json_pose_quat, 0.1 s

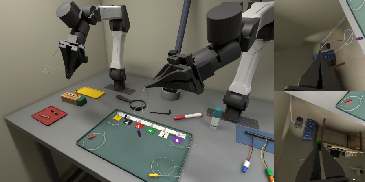R 410 -266 215, 69 17 -70, -49 82 -28, 7. L 436 70 261, 64 -65 -40, -13 42 -90, 0. Camera 751 217 422, -77 -44 -46, -49 87 -1
{"right": {"position": [0.410, -0.266, 0.215], "rotation": [0.387, -0.295, 0.873, -0.032], "gripper": 0.007}, "left": {"position": [0.436, 0.070, 0.261], "rotation": [0.259, -0.237, 0.803, -0.481], "gripper": 0.000}}

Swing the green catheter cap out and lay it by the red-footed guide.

{"right": {"position": [0.409, -0.219, 0.208], "rotation": [0.358, -0.274, 0.893, 0.004], "gripper": 0.004}, "left": {"position": [0.439, 0.071, 0.244], "rotation": [0.261, -0.236, 0.802, -0.483]}}
